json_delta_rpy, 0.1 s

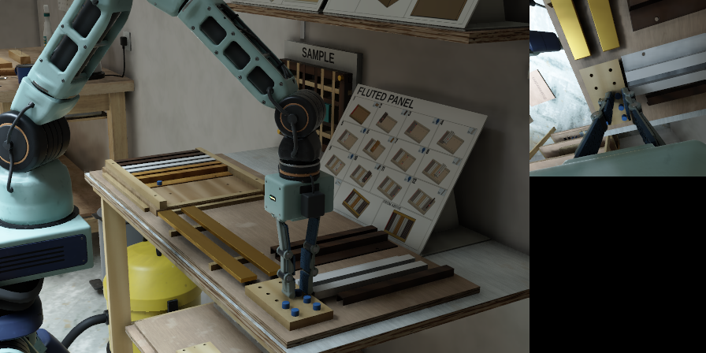R 361 -365 910, 0 0 -100, 100 -1 0, 21. Base. Camera -220 -1288 1418, 47 83 -29, 87 -49 0

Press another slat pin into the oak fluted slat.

{"arm": {"grip": 0.00}}
